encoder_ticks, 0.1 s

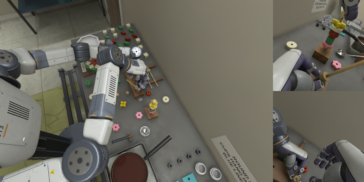R joints 95 -6 -86 71 -120 80 -113, 596 170 212, 0 0 -100, 98 20 0, 26, tips 15 26 124, 21 67 125, 4 67 125, -12 68 122, -27 70 109. L joints 54 35 -50 54 121 -77 -18, 601 167 59, -53 -65 -54, -78 62 2, 0, tips 15 -40 124, 18 -49 125, 6 -45 63, -10 -43 56, -22 -42 51. Torso joints 667. Camera 536 -194 773, 7 44 -89, 98 -18 -1
3126,1982,1073,2852,680,2953,758,26,15,26,124,21,67,125,4,67,125,-12,68,122,-27,70,109,2665,2441,1475,2658,3423,1177,1844,0,15,-40,124,18,-49,125,6,-45,63,-10,-43,56,-22,-42,51,667

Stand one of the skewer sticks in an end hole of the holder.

3132,1984,1063,2854,687,2946,764,26,15,26,124,21,67,125,4,68,125,-12,68,122,-27,70,109,2666,2443,1475,2662,3423,1178,1847,0,16,-54,119,20,-36,119,7,-45,63,-10,-43,56,-21,-41,51,666
